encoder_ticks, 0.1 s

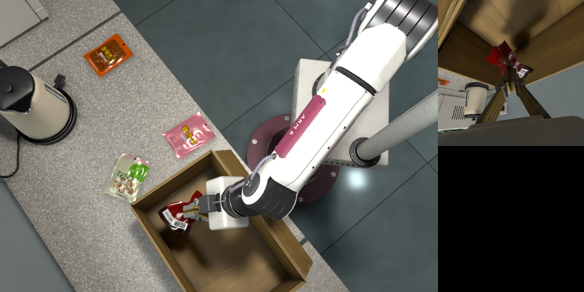R joints -59 14 101 -33 47 -114, 400 416 1081, 53 10 -85, -21 98 -2, 2. Camera 331 487 1966, 3 -25 -97, -99 -12 0
1378,2212,3202,1668,2578,751,2

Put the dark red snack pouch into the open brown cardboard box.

1373,2290,3210,1661,2536,788,2
